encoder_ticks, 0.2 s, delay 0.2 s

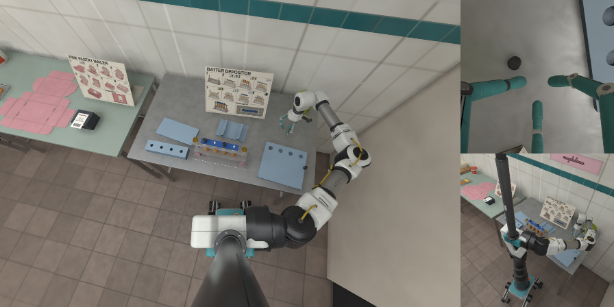R joints 73 53 -80 68 -98 82 77, 605 -369 69, -1 1 -100, -46 89 1, 35, tips 0 -24 200, 20 12 200, -20 12 200. Torso joints 446. Base. Head 0 69. Camera 37 -10 1095, 36 0 -93, 0 -100 -1
2883,2646,1132,2816,936,2986,2923,35,0,-24,200,20,12,200,-20,12,200,446,0,0,2048,2048,2829

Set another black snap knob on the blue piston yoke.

2868,2633,1137,2714,938,2959,2835,35,0,-24,200,20,12,200,-21,12,200,446,0,0,2048,2048,2829
